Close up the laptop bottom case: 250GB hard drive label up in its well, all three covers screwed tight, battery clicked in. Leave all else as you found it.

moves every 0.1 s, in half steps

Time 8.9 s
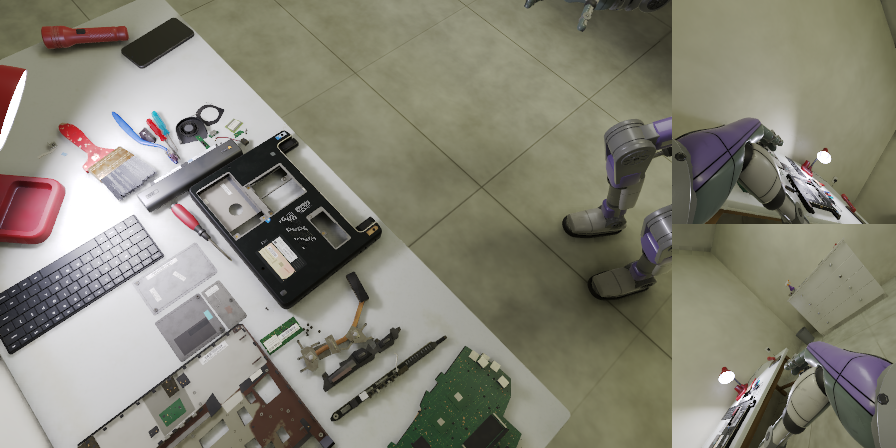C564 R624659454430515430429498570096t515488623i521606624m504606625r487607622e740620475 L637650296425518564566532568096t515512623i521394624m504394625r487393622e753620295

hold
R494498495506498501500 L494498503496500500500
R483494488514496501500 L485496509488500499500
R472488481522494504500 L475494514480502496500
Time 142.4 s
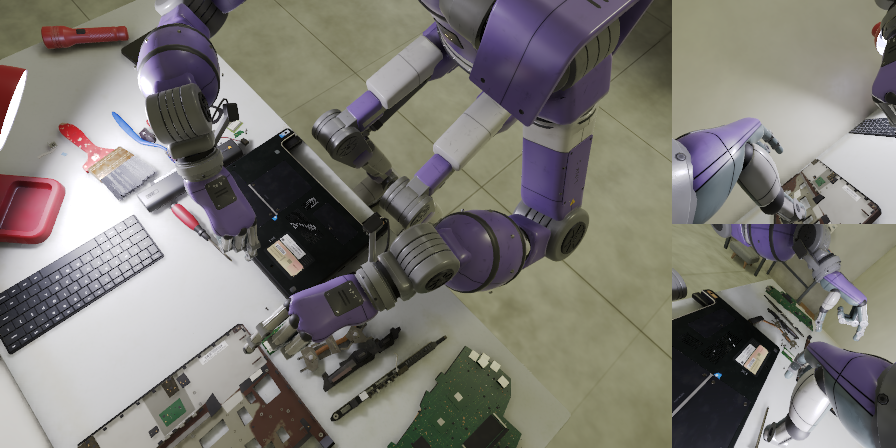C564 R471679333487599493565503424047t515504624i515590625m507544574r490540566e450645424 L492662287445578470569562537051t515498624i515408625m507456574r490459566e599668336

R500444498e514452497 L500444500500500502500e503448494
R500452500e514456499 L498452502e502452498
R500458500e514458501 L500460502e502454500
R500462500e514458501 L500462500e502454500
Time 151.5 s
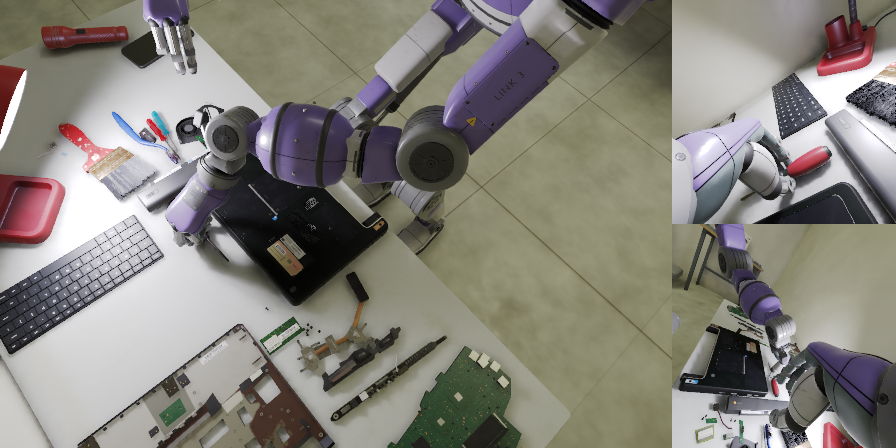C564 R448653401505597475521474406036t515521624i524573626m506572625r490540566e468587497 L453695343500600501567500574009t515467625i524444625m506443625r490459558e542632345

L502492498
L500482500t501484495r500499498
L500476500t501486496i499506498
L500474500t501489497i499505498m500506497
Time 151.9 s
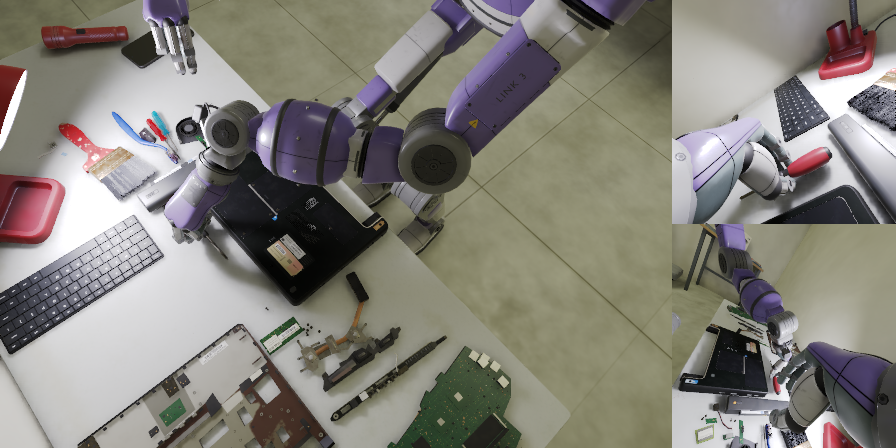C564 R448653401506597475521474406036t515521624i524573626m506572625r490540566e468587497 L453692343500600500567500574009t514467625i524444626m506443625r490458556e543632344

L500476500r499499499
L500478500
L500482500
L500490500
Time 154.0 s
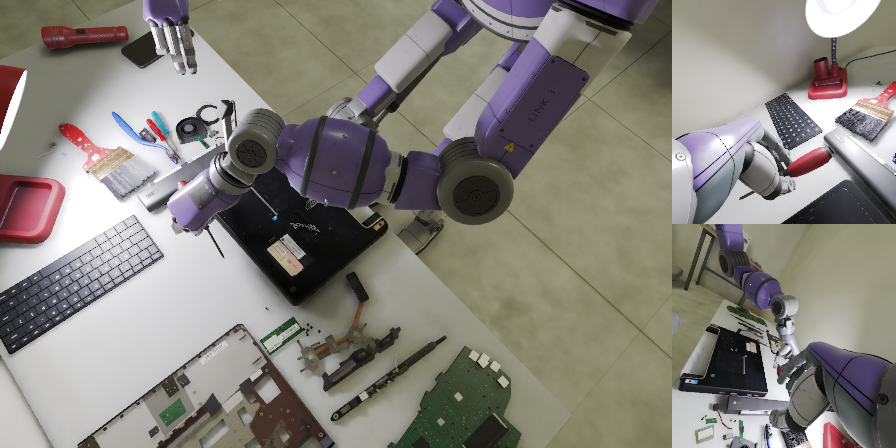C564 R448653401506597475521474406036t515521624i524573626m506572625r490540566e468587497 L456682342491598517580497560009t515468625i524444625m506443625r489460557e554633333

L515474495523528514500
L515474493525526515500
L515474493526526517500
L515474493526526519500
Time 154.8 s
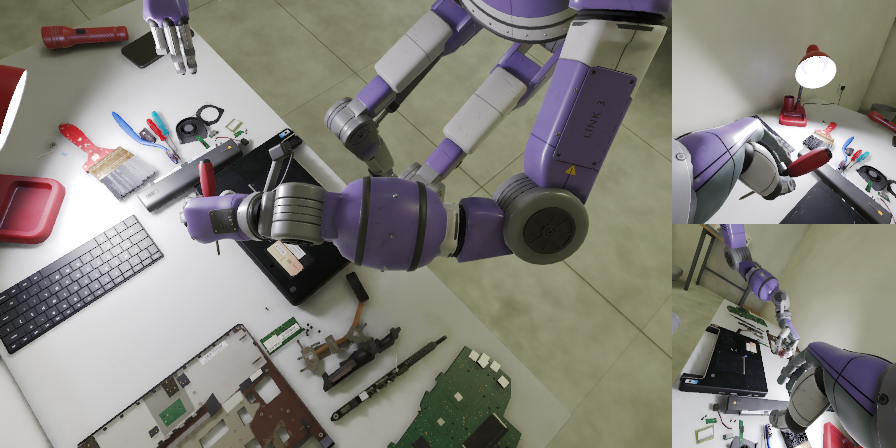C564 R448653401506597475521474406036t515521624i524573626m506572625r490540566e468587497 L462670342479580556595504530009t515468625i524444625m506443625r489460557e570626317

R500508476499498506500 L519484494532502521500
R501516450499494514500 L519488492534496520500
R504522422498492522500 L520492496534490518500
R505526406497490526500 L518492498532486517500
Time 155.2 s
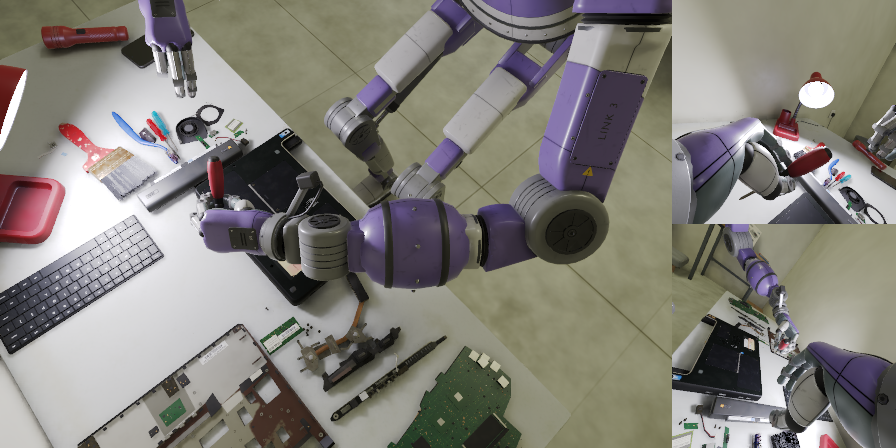C564 R448657389496596474528476407036t515521624i524573626m506572625r490540566e467597492 L466667341465558573593511535009t514468625i524444625m506443625r489460557e577628318

R506528396495490528500 L518494498530482517500
R504528398495490528500 L516498498531480515500
R504530398497490530500 L516500500531478513500
R504530398497490530500 L516502502529476511500
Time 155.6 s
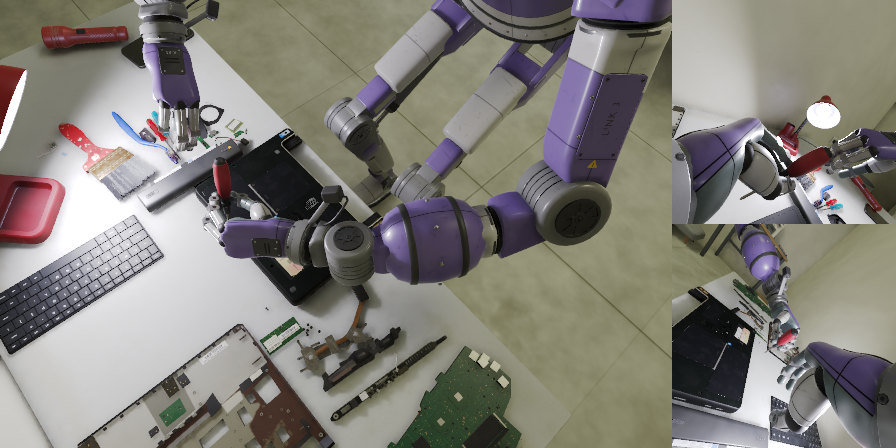C564 R448662370481594471538480410036t515521624i524573626m506572625r490540566e466615475 L469665341451540577586511549009t514468625i524444625m506443625r489460557e585635328

R504530398497490530500 L516502502529476511500
R506532400497490528500 L516502502529476511500
R506532398495490528500 L516504502529476511500
R504532398495488530500 L514504501527474511500
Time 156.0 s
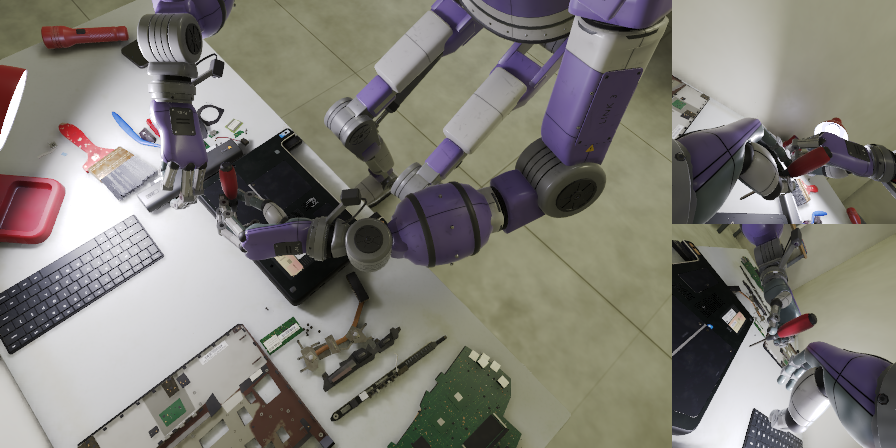C564 R449669345462586466550488414036t515521624i524573626m506572625r490540566e468625455 L472665340433517572574504567009t514468625i524444625m506443625r489460557e590641341

R504532400497488530500 L514508503527474511500
R504536400497490530500 L514512503527476511500
R504544404497490528500 L512522503521482508500
R502550416498492524500 L508530501514488505500
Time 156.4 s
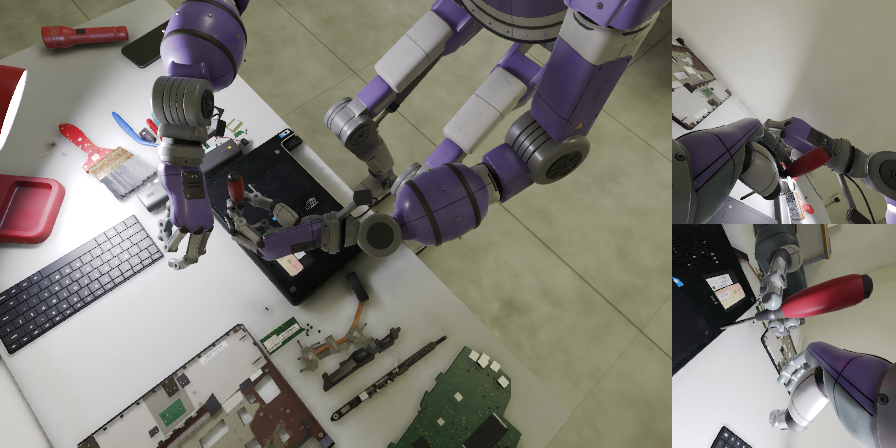C564 R449677323448576461558498419036t515521624i524573626m506572625r490540566e471630434 L474668340422501563563496578009t514468625i524444625m506443625r489460557e590644358

R501558448496496516500 L504524500508494503500
R502560480497498506500 L500514500
R500546500
R500522502500500500500
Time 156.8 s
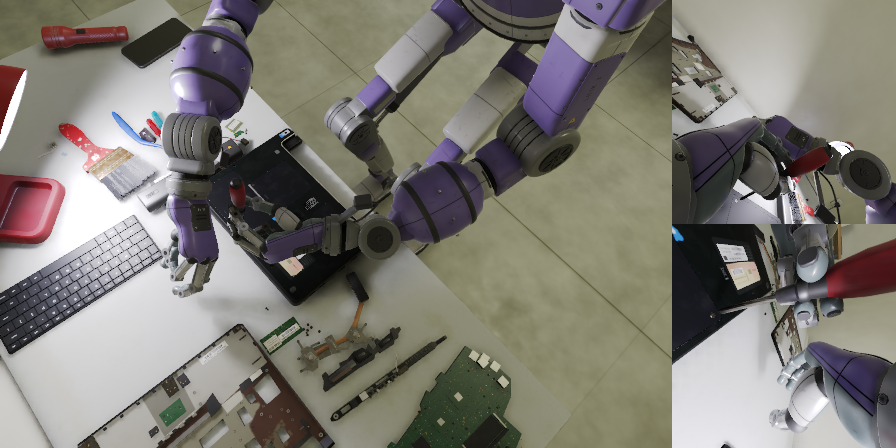C564 R449686318445573460559500420036t515521624i524573626m506572625r490540566e474630425 L474671340421499561561495579009t514468625i524444625m506443625r489460557e588645361

R500508502
R500504502
hold
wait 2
L498502500
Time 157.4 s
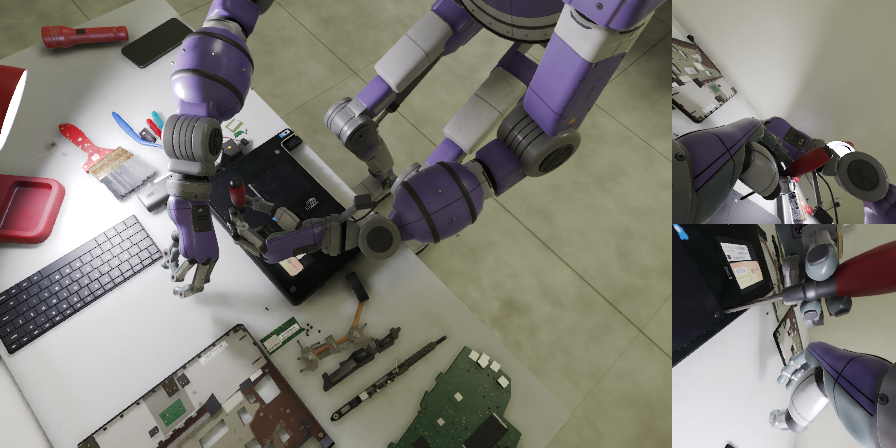C564 R449687318445573460559500420036t515521624i524573626m506572625r490540566e474630425 L474671340421499561561495579009t514468625i524444625m506443625r489460557e588645361

L498502498
L498504498
L500506500
L500506500
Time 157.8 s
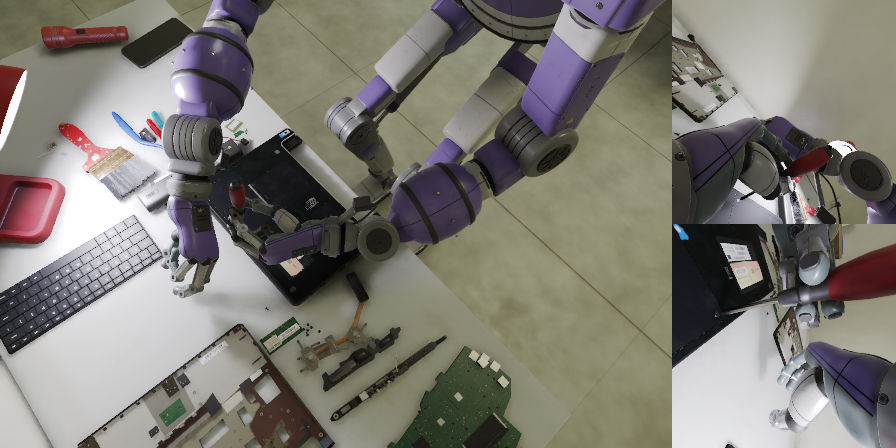C564 R449687318445573460559500420036t515521624i524573626m506572625r490540566e475630425 L474672340421499561561495579009t514468625i524444625m506443625r489460557e587645361

L500504500
hold
L500502500
L500502500
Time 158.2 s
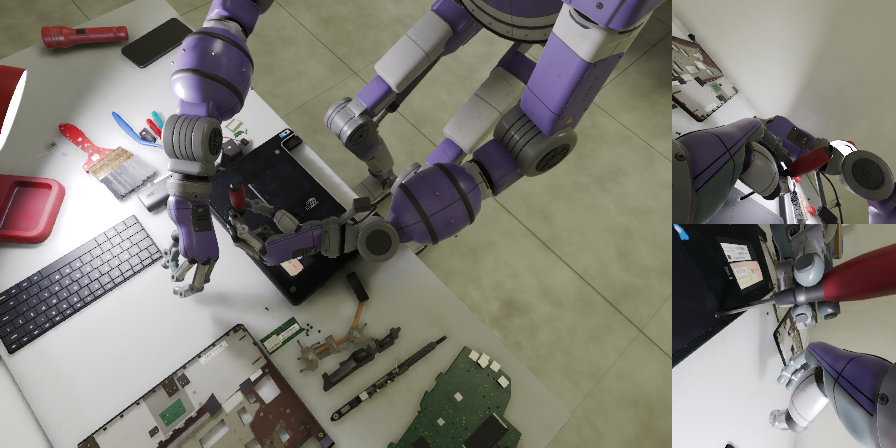C564 R449687318445573460559500420036t515521624i524573626m506572625r490540566e474630425 L474672340421499561561495579009t514468625i524444625m506443625r489460557e587645361

L500502500
L500502500
L500502500
L500502500
L500502500
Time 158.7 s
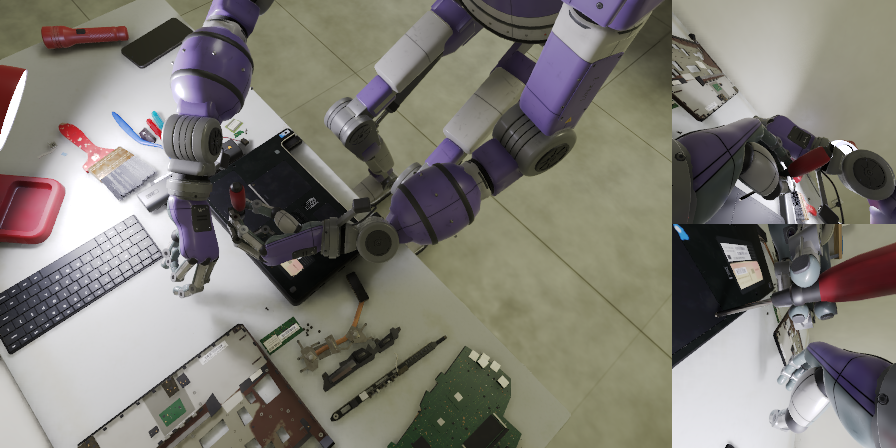C564 R449687318445573460559500420036t515521624i524573626m506572625r490540566e474630425 L474673340421499561561495579009t515468625i524444625m506443625r489460557e586645362

L500500500
hold
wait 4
R504480502505498494500t500503500i500496500m500497500
R505458507511496487500t500505499i499496499m500497499r500500499
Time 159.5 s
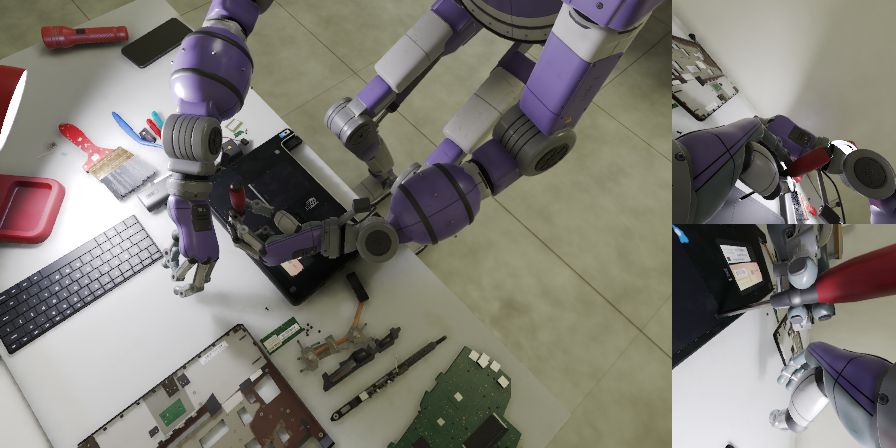C564 R449686318447575460560500420035t515522624i524572626m506571625r490540566e474630425 L474673340421499561561495579009t515468625i524444625m506443625r489460557e586645362

R507436511516494480500t501519496i499490498m500491497r500500497
R511424511519494476500t500502500i500498500m500499500r500500499
R513418513521492474500t501511498i499493499m500494499r500500499
R515420516523492474500t500492502i500504501m500503502r500500502
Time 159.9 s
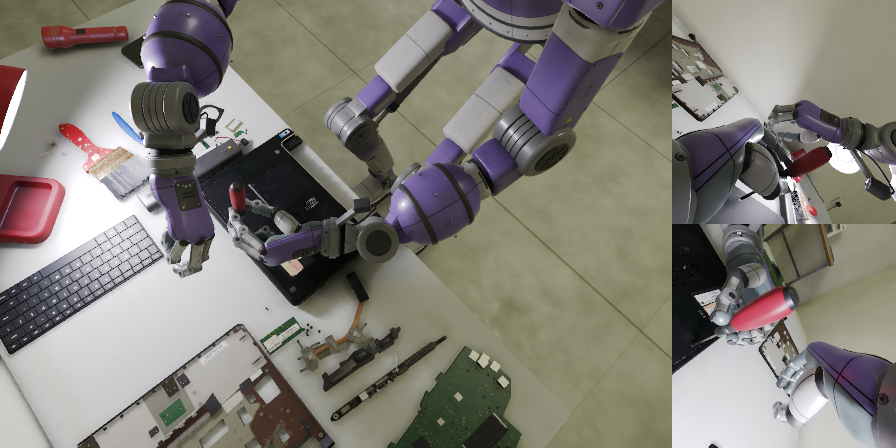C564 R452671321461587469564500423019t515531623i523565625m506566624r490540565e466624426 L474673340421499561561495579009t515468625i524444625m506443625r489460557e586645362

R518424520523490474500
R526426525523490474500m500504501
R537436536522488476500
R544444547521486476500
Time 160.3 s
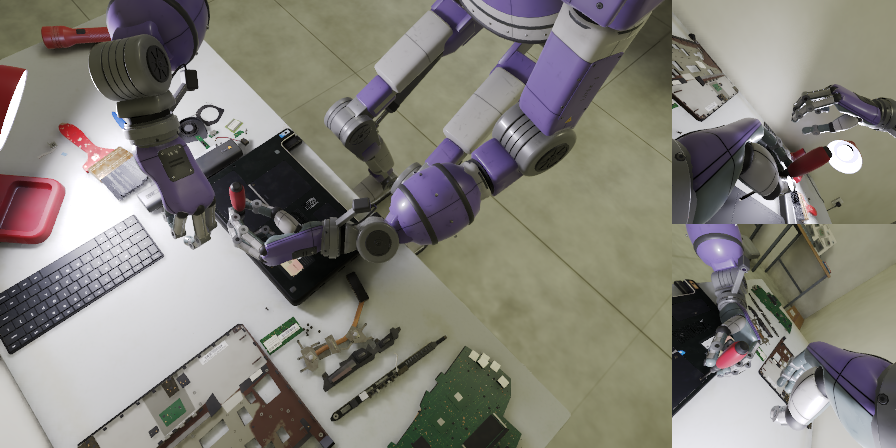C564 R458656327479596481569501428028t515526624i523569626m506569625r490540566e460617424 L474673340421499561561495579009t515468625i524444625m506443625r489460557e586645362

R551454555520484478500
R554458558520482478500
R549466551518484482500
R538474540514490485500
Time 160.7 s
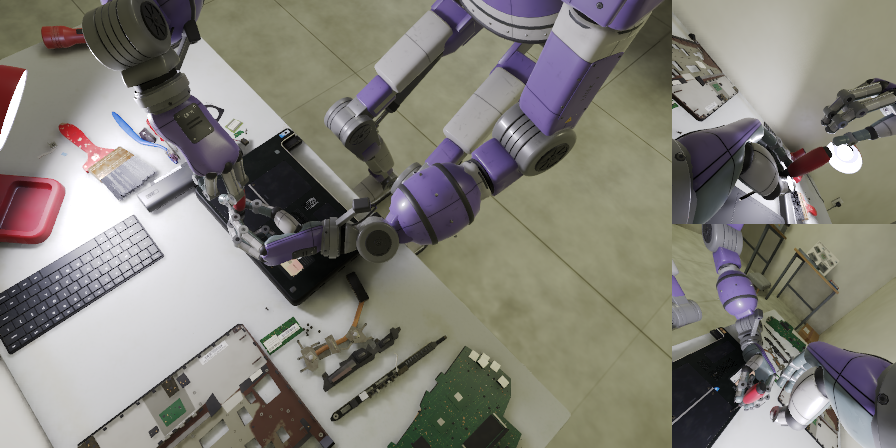C564 R470648339495600492577499437028t515525624i523569626m506569625r490540566e457615427 L474673340421499561561495579009t515468625i524444625m506443625r489460557e586645362

R523486526509494491500
R511496511504488496500
R504502502502452500500
R500504498502410502500
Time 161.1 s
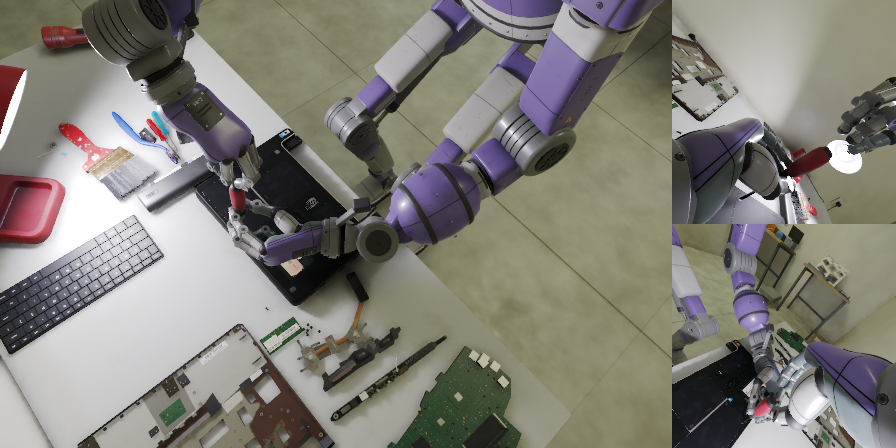C564 R473646343499600496587499451028t515525624i523569626m506569625r490540566e457613425 L474673340421499561561495579009t515468625i524444625m506443625r489460557e586645362

R498504496502388504500
R502504496502382504500e504442398
R502504498502382504500e499418405
R500504498501386506500e499402413
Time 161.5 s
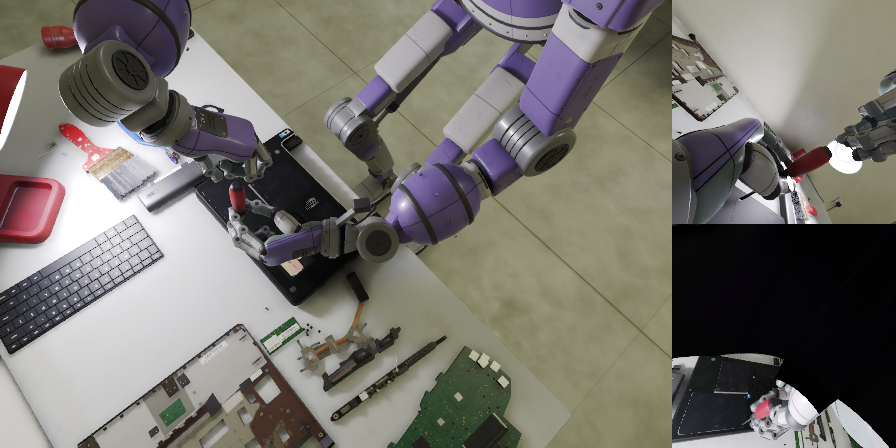C564 R474647342500600496595501532028t515525624i523569626m506569625r490540566e457601405 L474673340421499561561495579009t515468625i524444625m506443625r489460557e586645362

R498504500501398506500e507408426
R498504500502410504500e516424439
R498502500500418502500e519444452
R500504500500422502500
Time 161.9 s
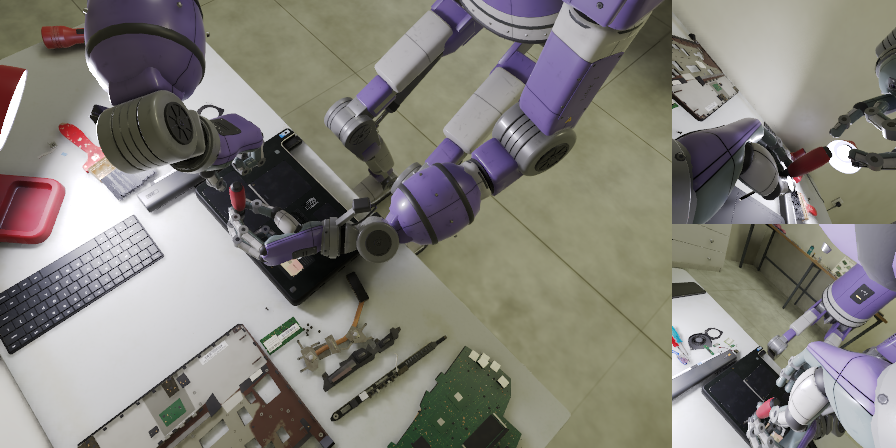C564 R473648342500600496553504585028t515525624i523569626m506569625r490540566e459585391 L474673340421499561561495579009t515468625i524444625m506443625r489460557e586645362

R502504500500426504500
R502506498502434504500e517480476
R500514498502460502500e512480481
R500524498500490500500e507496491
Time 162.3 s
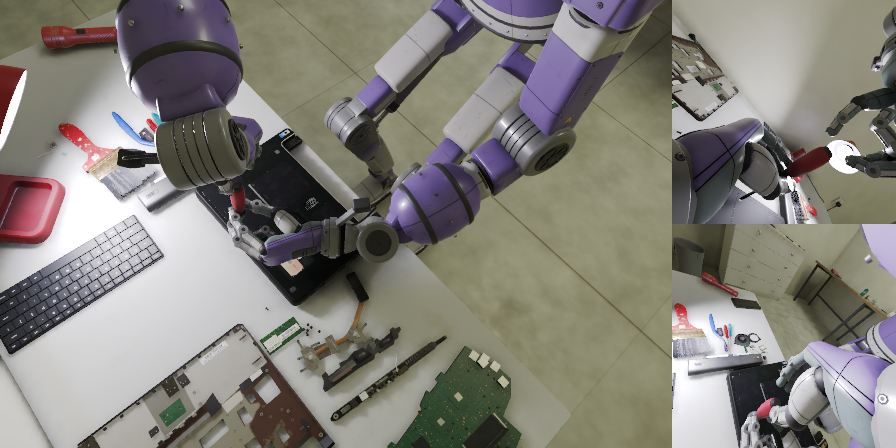C564 R473650342499600496511504599028t515525624i523569626m506569625r490540566e462581386 L474673340421499561561495579009t515468625i524444625m506443625r489460557e586645362

R500534500
R500540498500506500500
R500536498500506500500
R500530500
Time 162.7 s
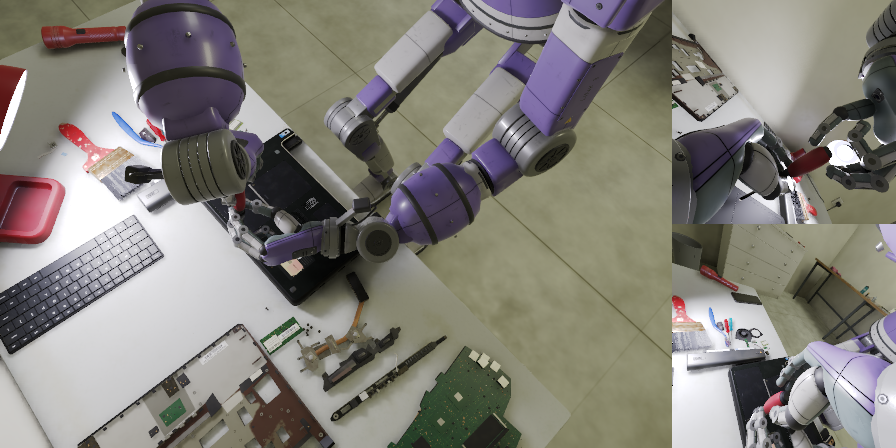C564 R473656342500600496513504599028t515525624i523569626m506569625r490540566e464585385 L474673340421499561561495579009t515468625i524444625m506443625r489460557e587645362

R500516500498502500500
hold
hold
R502500498500502500500t500503500i500497500m500497500
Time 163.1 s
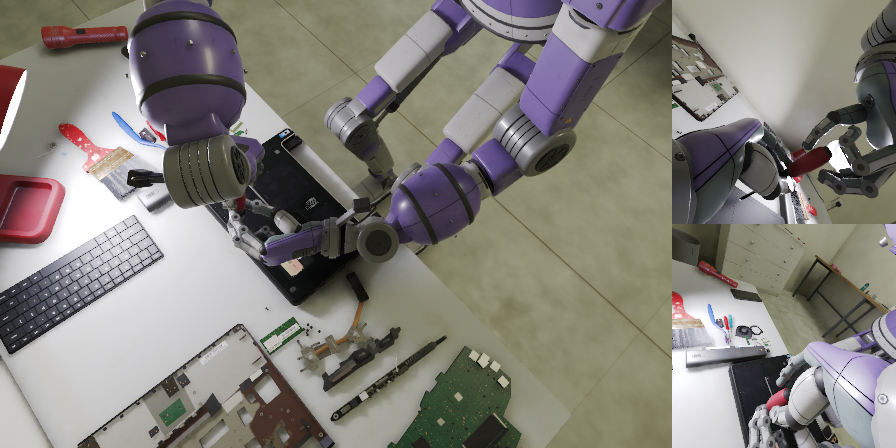C564 R473659342500600496515504599028t515525624i523569626m506569625r490540566e465586386 L474673340421499561561495579009t515468625i524444625m506443625r489460557e587645362

R504500496t500505500i500495500m500495500
R504502496i500494500m500495500
R502502496500502500500t500504500i500494500m500495500
R502504498t500503500m500496500
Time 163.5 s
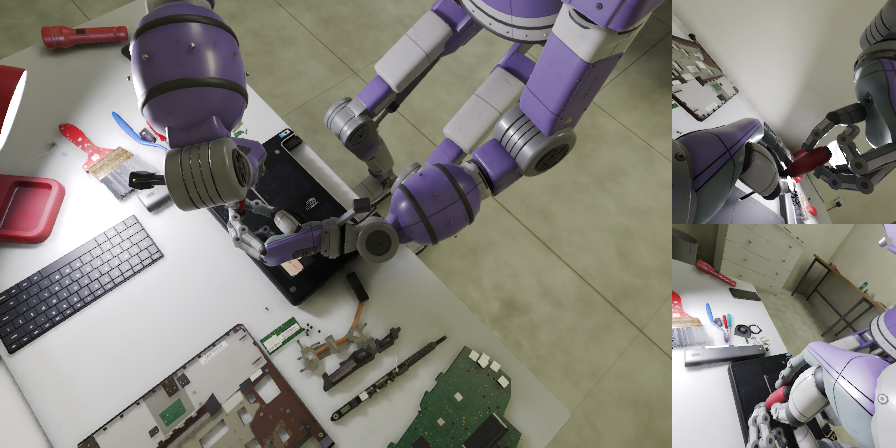C564 R474660341500600496516504599019t515530624i523564626m506564625r490540566e465587385 L474673340421499561561495579009t515468625i524444625m506443625r489460557e586645362

Rt500506499i500496499m500497499r500500499
R500504500t502522492i498488495m500490495r500500497
R500504500500502500500t504535483i497482492m499485492
Rt504532485m499487493r500500497
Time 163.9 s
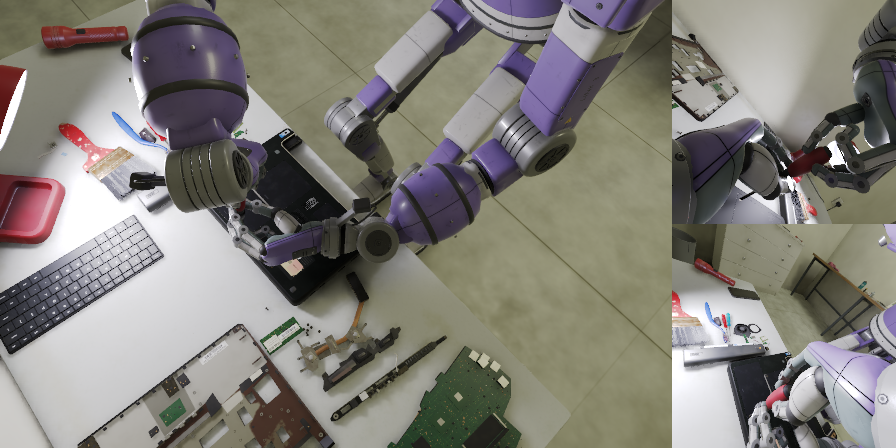C564 R474660341500600496517504598013t515533624i524562625m506560624r490540564e466587385 L474673340421499561561495579009t515468625i524444625m506443625r489460557e586645362

R500504500i497481493m499486494r500500497
Ri497480492r500500497
Rt503528487m500487494r500500497
Rt503525489i497483494m500489495r500501497
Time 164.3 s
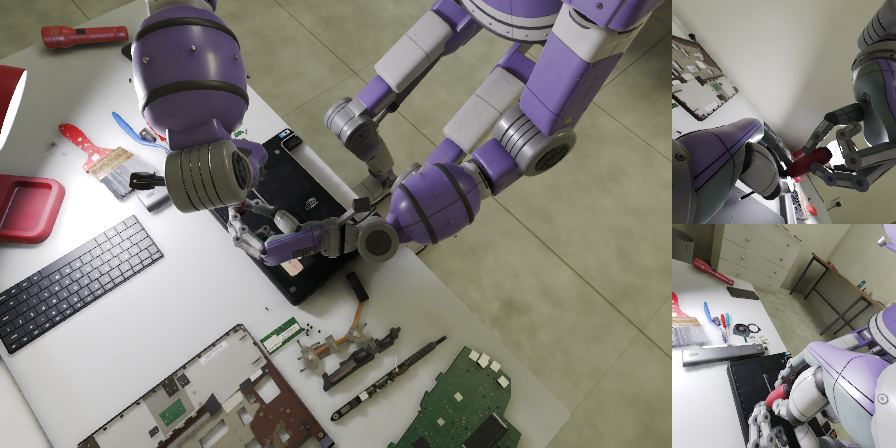C564 R474660341500600496517504598011t515534623i524562625m505559624r490540560e466587385 L474673340421499561561495579009t514468625i524444625m506443625r489460557e586645362

Rt503522491i497485495m500491496
Rt502519493i498487496m501493497r500501497 Lt501491498i499504499m500504498r500501500
Rt502517494i498486496 Lt500497499i500501499m500502499
Rm501494498r500501498 Lt500501500i500499500m500499500r500499500
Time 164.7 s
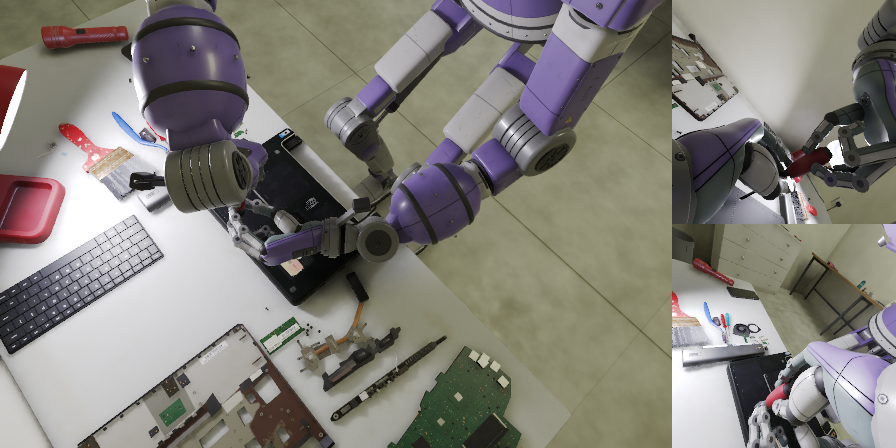C564 R474660341500600496517504598012t515534623i524563626m506560624r490542557e466587385 L474673340421499561561495579010t514468625i524444625m507443625r489460558e586645362

Rt501516495i498487496m500494498 Lt500501500i500499500m500499500r500499500
Rt501515495i498488496m500495498r500501499 Lt500501500i500498500m500498500
Ri498489496 Lt500502500i500497500m500498500
Rt502514495m500496498 Lt500504500i500494500m500495500r500500501
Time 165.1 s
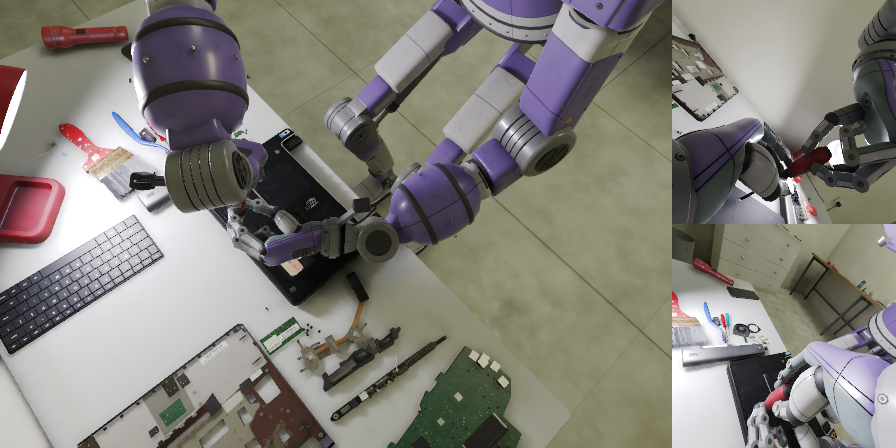C564 R474660341500600496517504598013t514533624i525561625m506560624r490543556e466587385 L474673340421499561561495579014t514470625i524441625m507441625r489459557e586645362

Rt503515495m500495498 Lt501502499r500501505
Rt503518494i497488496m499494498 Lt501500499r501501506
Rt504522492i497487495m499492497 Lm500498500r501500506
Rt504523491i497486495 Lt500499500
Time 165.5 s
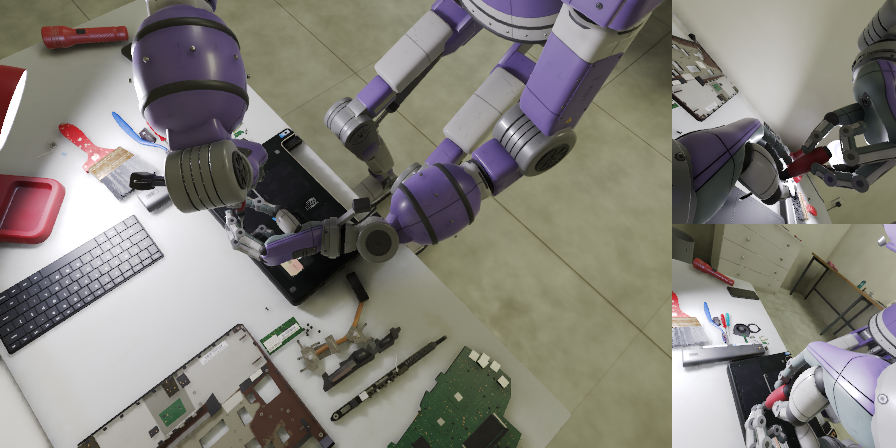C564 R474660341500600496517504598012t514533624i524561625m506559624r490543555e466587385 L474673340421499561561495579020t515472624i524436625m507437625r490461563e586645362

Lr500499502
L498500502498500502500
L491500505489500505500r500500501
L485498507481498506500
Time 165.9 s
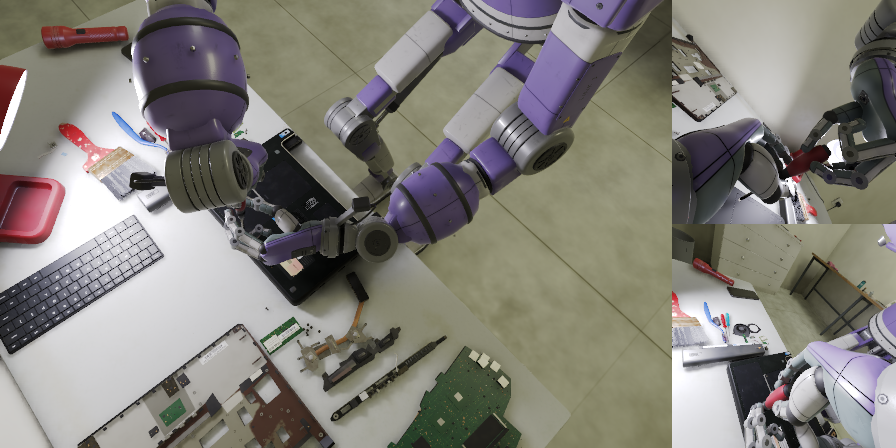C564 R474660341500600496517504598012t515533623i524561625m505559624r490543555e466587385 L473673341421499561561499579020t515471624i524436625m507435625r490460565e585645363

Rt504521492m500493497 L487498505485498505500
Rt504520493i497487495m500494497 L494500503494500501500
hold
Rt504519494m500495498
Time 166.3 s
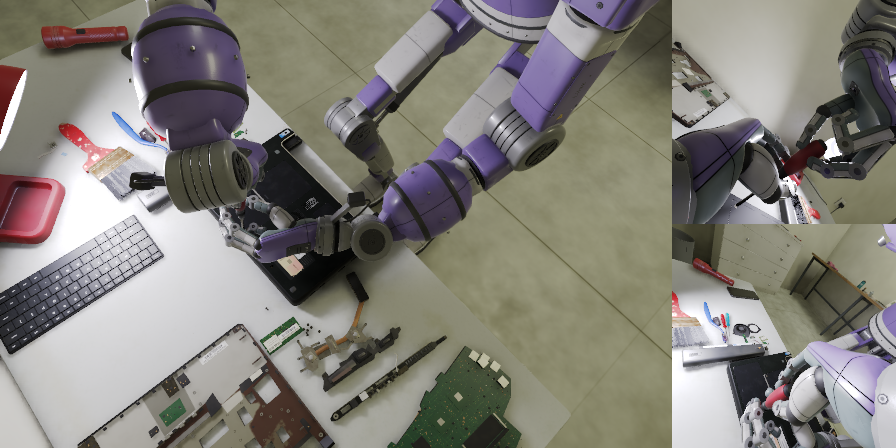C564 R474660341500600496517504598012t515533624i523562625m505559624r490543555e466587385 L472673341421502561561505579020t515471624i524436625m507435625r490460566e583645364

Rt504519493
Rt504521492i498486495m500494497 Lt500499500i497505500m497506500r500504502
Li497508500m497509500r500501506
Rt504523491i498485495m500493497 Lt500499500i498508500m498509500r500501507
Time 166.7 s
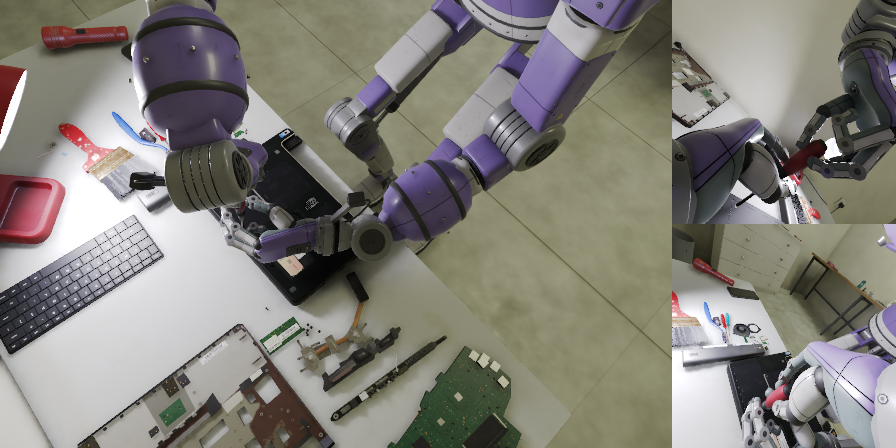C564 R474660341500600496517504598012t515533624i523562625m505559624r490543555e466587385 L472673341421502561561505579015t515471624i522440626m504440625r490462569e583645364

Rt504524491i498484494m500492497 Lr500500507
Li500503500r500502505
Lr500502505
Rt504522491m501493497 Lr500502505
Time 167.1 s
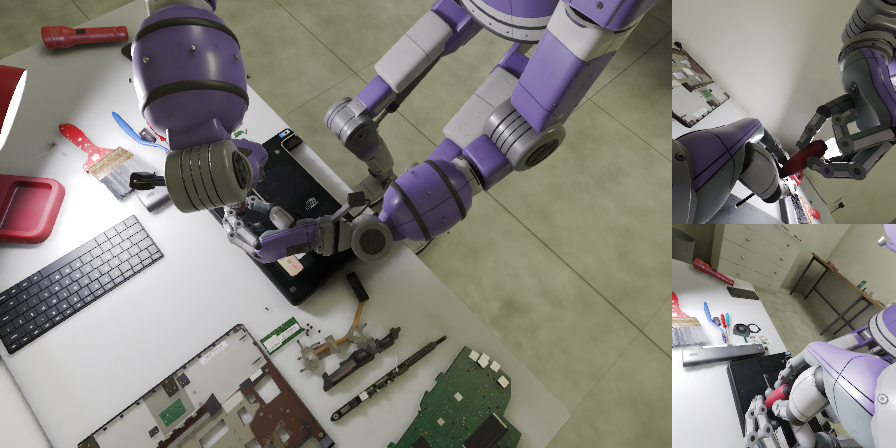C564 R474660341500600496517504598012t515533624i524562625m505559624r490543555e466587385 L472673341421502561561505579010t515470624i521446626m504445625r490464577e583645364

Rt504520493i497485495m501494498 Lr500502505
Ri497486495m500495498 Lr500501505
Rt503519493 Lr500501505
Rt503517494i497487496m500495498 Lr500501505
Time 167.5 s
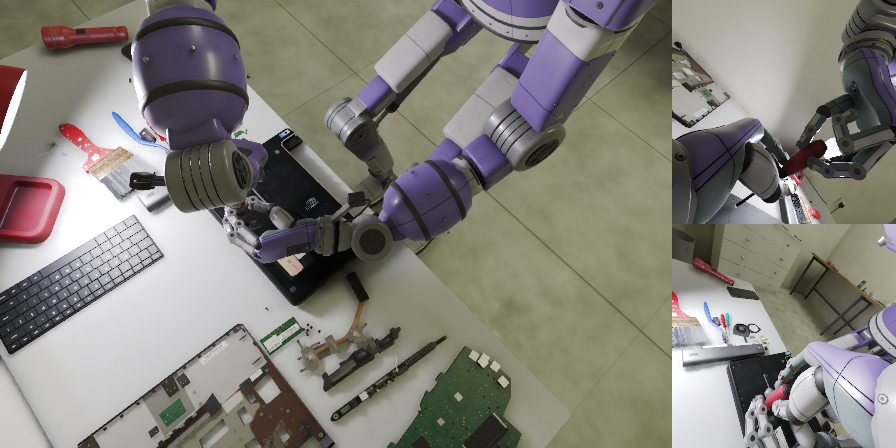C564 R474660341500600496517504598012t516533624i524562625m506559624r490543555e466587385 L472673341421502561561505579009t515470624i521446626m504446625r490465583e583645364

Rm500496498 Lr500501505
Lr500500505
Lr500500505
R498504500500512500500 Lr500500505
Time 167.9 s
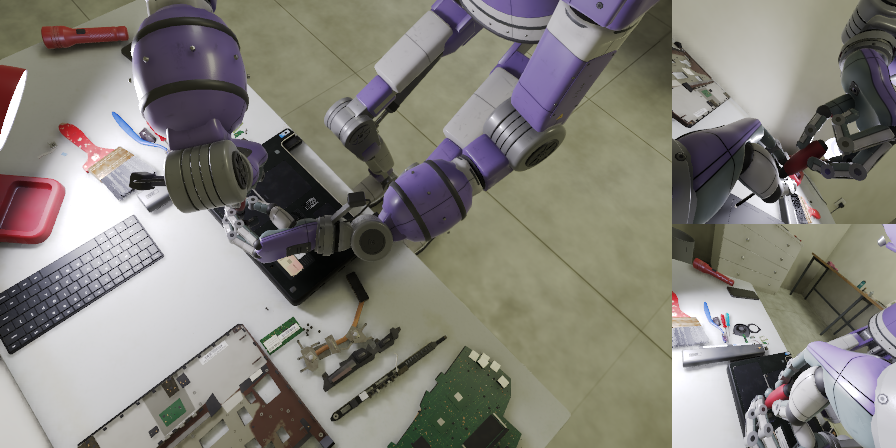C564 R474660341500600496517504598013t516533624i523562626m506560624r490543555e466587385 L472673341421502561561505579009t515470624i521446626m504446625r490466590e583645364

R498504500500554498500 Lr500500505
R496504500498596496500t503519493i498485495m500494498e477514530 Lr500500505
R496504502498616496500 Lr500499505
R496504502498620496500
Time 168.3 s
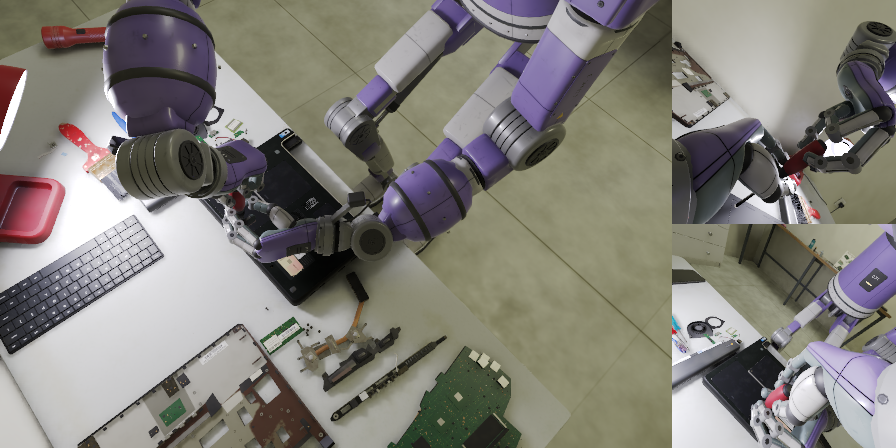C564 R474660341499600496568504573012t515533624i524562626m506560624r490543555e462590391 L472673341421502561561505579009t515470624i521446626m504446625r490466597e583645364

R496504502499620494500e441518587
R496504502499620494500 Lr500500501
R496504504499618494500e449512607
R496504504499618494500t504518494m500495498
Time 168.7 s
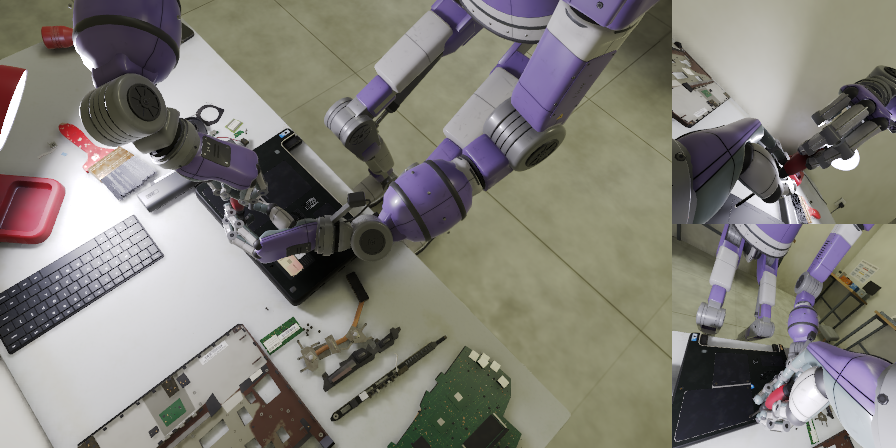C564 R473660341498600496600502506012t515533624i524562626m506560624r490543555e450593410 L472673341421502561561505579009t515470624i521446626m504446625r490465599e583645364

R496506504499616494500e465500605
R497506506499610494500t504517494i497486495m500496498
R497504506498598496500 L500500500
R500504504498584496500
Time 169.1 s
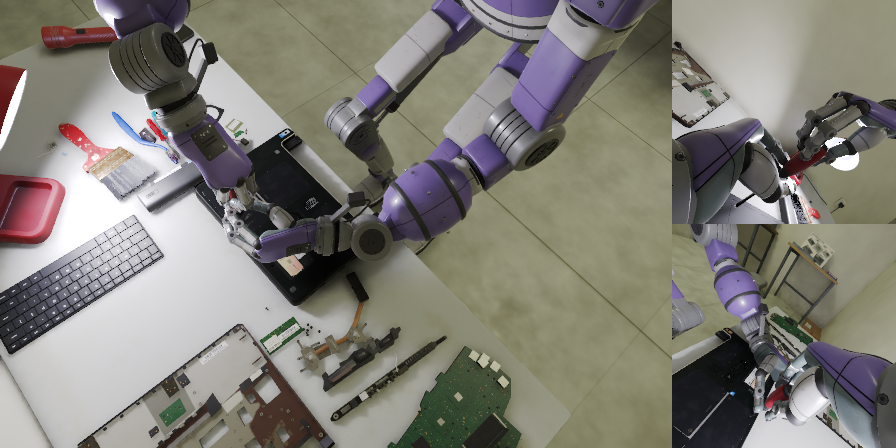C564 R472660342499600497572499431012t516533624i524562626m506559624r490543555e444591429 L472673341421502561561505579009t515470624i521446626m504446625r490465599e583645364

R504506504496578496500t503519493i498485495m500495499e501520546
R506506505498580496500e521568552 Li499500499
R504504504498586496500e541604548
R498506502498592498500
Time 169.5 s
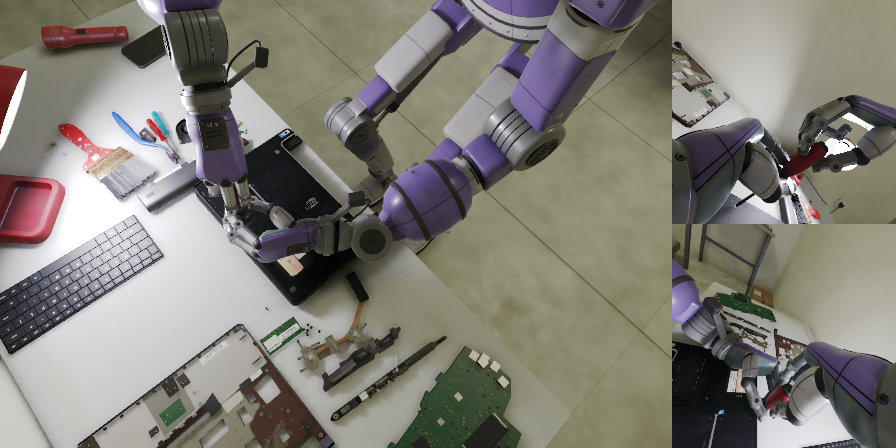C564 R473660342500600497515497401012t515533624i525562626m506559625r490543555e448602438 L472673341421502561561505579009t515470624i521446625m504446625r490465599e583645364

R498506502500604498500t504517494i497486495m500496498
R500504502500614498500t504516495i497487496m500497499 Li501500501
R502504502498620496500t504515496i497488496
R502504500498622496500t503514495i497487495m500498499
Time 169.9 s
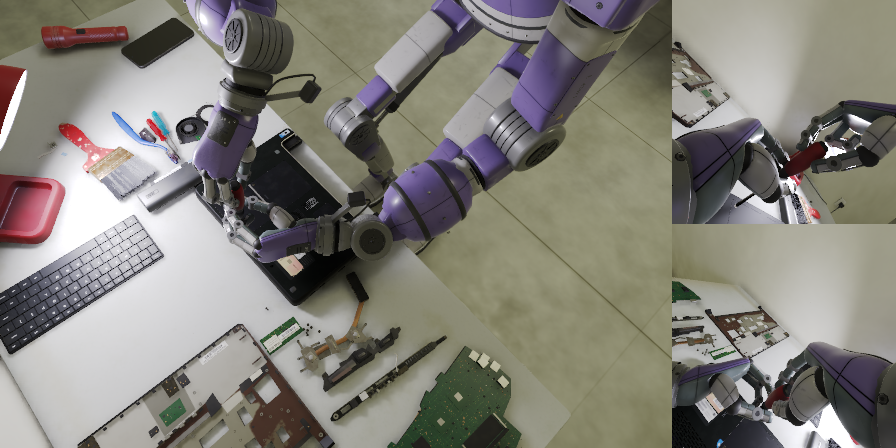C564 R473660342501600496439497421013t516533624i524562626m506560625r490543555e459619435 L472673341421502561561505579009t515470624i521445626m504446625r490465599e583645364

R502504500500620498500t503514496i497488496e581558414
R504504500502610498500t503513496i498489496
R504504500502570500500t504515495i498488495
Rt504517494i498487495m500497499
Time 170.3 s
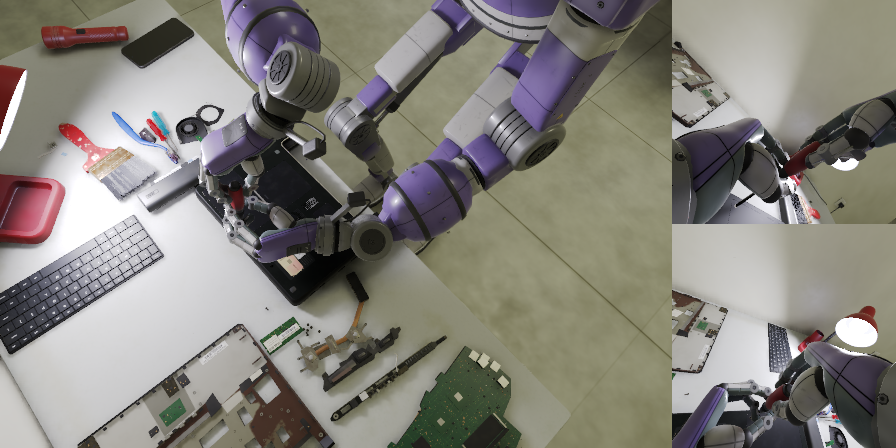C564 R473660342500600496403499477013t515533624i524562625m506560625r490543555e474628420 L472673341421502561561505579009t515470624i521446626m504446625r490465599e583645364

R500504502t504518494i497486495m500496499
Rt504521492i497484494m500494498
R500500500500500500500t504522491i497483493m500493497
Rm500494497
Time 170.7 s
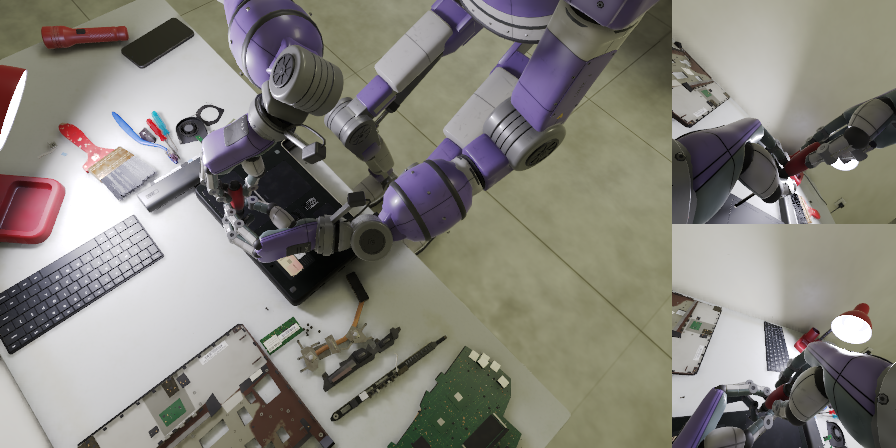C564 R473660343500600496402499482012t516533623i524562625m506559625r490543555e474628419 L472673341421502561561505579009t515470624i521446626m504446625r490465599e583645364

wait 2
R500502500t503518494i497486495m500495498
R500504500500498500500t501507498i499495498m500498499
Rt500499500i500501500m500501500
Rt500499500m500501500
R502502500500498500500t500498500i500501500m500502500
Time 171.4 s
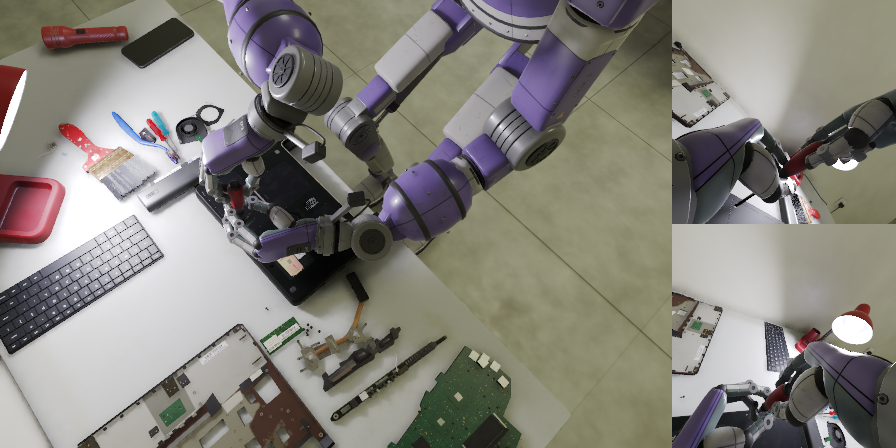C564 R473661343500600496402499481015t515531624i524564625m506560625r490543555e474628419 L472673341421502561561505579009t515470624i521446626m504446625r490465599e583645364

R500502500500490500500t500498500i500502500m500503500
R500498500500456502500t500495500i500505500m500507500r500500501
R498496502502418504500t500491500i500509500m500511500r500499505e441470564
R498494504502396504500i500507500m500509501r500499506
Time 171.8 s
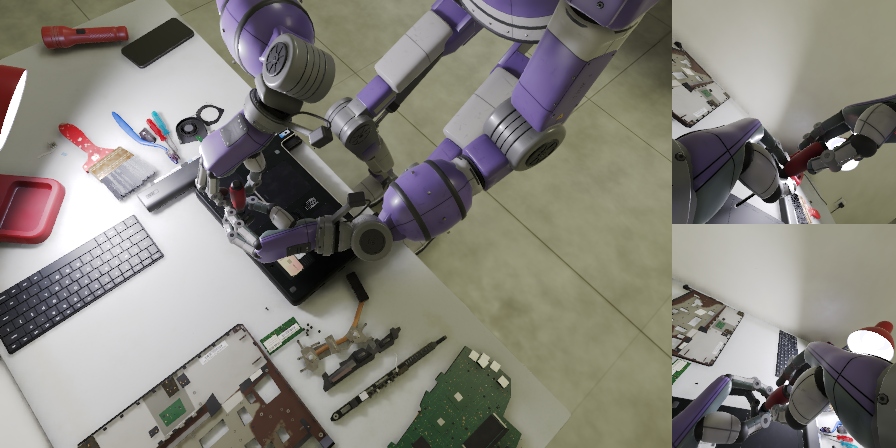C564 R474661342499600496408498460023t515528624i524567625m506565625r490543556e468626426 L472673341421502561561505579009t515470624i521446626m504446625r490465599e583645364

R500494504500388502500t500495501r500499505e428440579
R500494502500386502500r500499505
R500498502500390502500r500499504
R498500500500390502500r500499503e445422525
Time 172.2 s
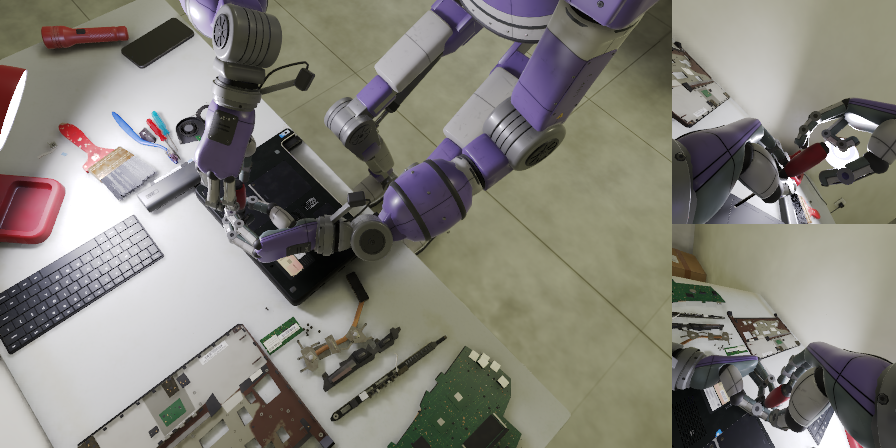C564 R474660343499600497475497403036t515521625i524573625m506572626r490541564e454613439 L472673341421502561561505579009t515470624i521446626m504446625r490465599e583645364

R500498500500392502500r500499502e442404494
R498496500498406502500e449396471
R494496499498418500500e464414460
R492498499500422502500
